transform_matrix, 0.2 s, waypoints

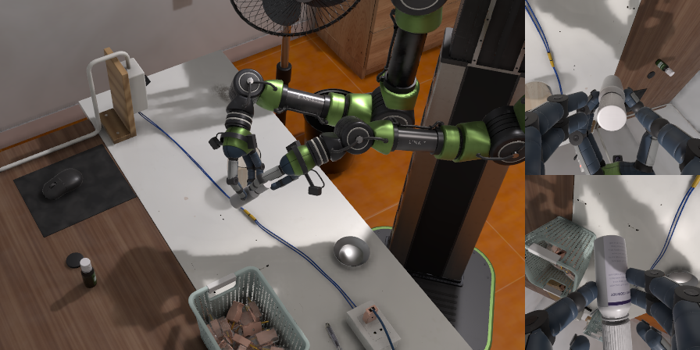R 307 -500 228, 47 33 -81, -87 33 -37, 26, tips 0 -22 145, 12 21 146, -12 22 146. L 307 -462 265, 8 -63 -77, 74 -48 47, 50, tips 0 34 146, 12 -33 147, -12 -33 147. Camera 1376 -243 1593, -63 -13 -77, -24 97 3
right matrix: -0.150 -0.867 0.475 0.307 -0.882 0.335 0.332 -0.500 -0.447 -0.369 -0.815 0.228; gripper: 0.026; thumb: 0.000 -0.022 0.145; index: 0.012 0.021 0.146; middle: -0.012 0.022 0.146
left matrix: 0.664 0.743 0.082 0.307 0.610 -0.475 -0.634 -0.462 -0.432 0.471 -0.769 0.265; gripper: 0.050; thumb: 0.000 0.034 0.146; index: 0.012 -0.033 0.147; middle: -0.012 -0.033 0.147

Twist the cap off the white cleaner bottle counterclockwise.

right matrix: -0.151 -0.867 0.475 0.307 -0.882 0.335 0.332 -0.501 -0.447 -0.368 -0.815 0.228; gripper: 0.011; thumb: 0.000 0.005 0.133; index: 0.012 -0.003 0.136; middle: -0.012 -0.002 0.137
left gripper: 0.041; thumb: 0.000 0.029 0.146; index: 0.012 -0.028 0.147; middle: -0.012 -0.028 0.147
